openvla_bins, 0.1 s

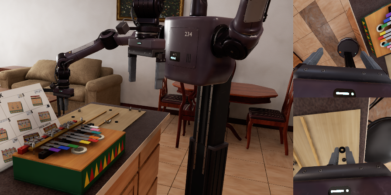R -482 62 1569, -5 97 24, -95 -13 30, 18. L -6 -47 771, -5 97 24, -63 -21 75, 110. Base. Camera 548, 5 -97 -24

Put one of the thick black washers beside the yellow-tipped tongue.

141 127 115 128 128 128 0 128 128 128 128 128 128 255 128 128 128
